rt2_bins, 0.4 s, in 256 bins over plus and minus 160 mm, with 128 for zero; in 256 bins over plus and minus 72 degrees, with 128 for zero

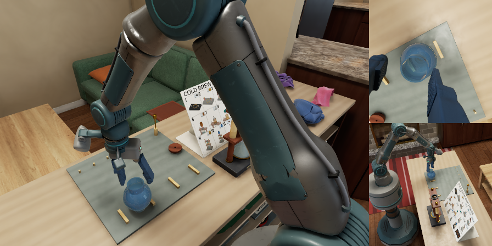R 497 200 153, 0 0 -100, 50 87 0, 71. Base. Camera -46 282 713, 73 -39 -56, -47 -88 0

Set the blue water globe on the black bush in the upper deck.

0 129 126 107 128 129 129 55 128 128 128
